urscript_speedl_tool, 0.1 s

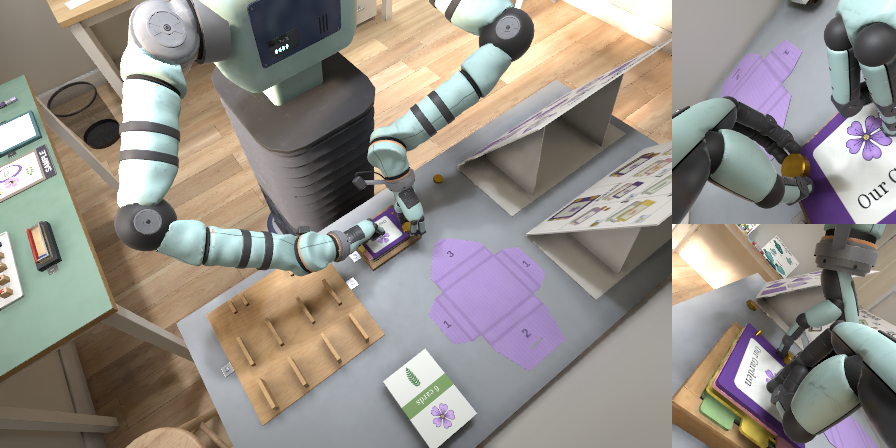R 18 787 412, 37 91 21, 79 -42 45, 0, tips 18 37 68, 14 43 105, 5 37 63. L 98 782 435, 0 100 0, -57 0 82, 21, tips 13 -21 105, 20 -54 106, 6 -55 105. Base. Camera 819, -8 86 50, 100 9 0

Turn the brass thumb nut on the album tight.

speedl(in_tool([0.000, 0.000, 0.000, 0.00, 0.00, 0.00]), a=5) # right
rq_move(255) # right
set_thumb([0.000, 0.000, 0.000]) # right
set_index([0.000, 0.000, 0.000]) # right
set_middle([0.000, 0.000, 0.000]) # right
speedl(in_tool([0.000, 0.000, 0.000, 0.00, 0.00, 0.00]), a=5) # left
rq_move(196) # left
set_thumb([0.000, 0.000, 0.000]) # left
set_index([0.002, -0.033, -0.008]) # left
set_middle([0.000, 0.015, 0.001]) # left
set_base([0.000, 0.000, 0.00])
